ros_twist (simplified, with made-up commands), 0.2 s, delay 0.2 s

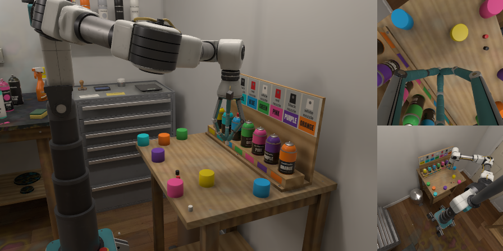R 521 -337 984, -1 0 -100, -50 86 1, 1, tips 0 -8 198, 5 3 199, -6 4 198. Base. Camera 29 -1172 1364, 36 87 -33, 92 -38 1

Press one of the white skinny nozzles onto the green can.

twist: {linear: {x: 0.190, y: 0.121, z: 0.072}, angular: {x: 0.00, y: 0.00, z: 0.00}}
gripper: {position: 0.000}
thumb: {thumb_x: 0.000, thumb_y: 0.000, thumb_z: 0.000}
index: {index_x: 0.000, index_y: 0.000, index_z: 0.000}
middle: {middle_x: 0.000, middle_y: 0.000, middle_z: 0.000}
cmd_vel: {linear: {x: 0.000, y: 0.000}, angular: {z: 0.00}}
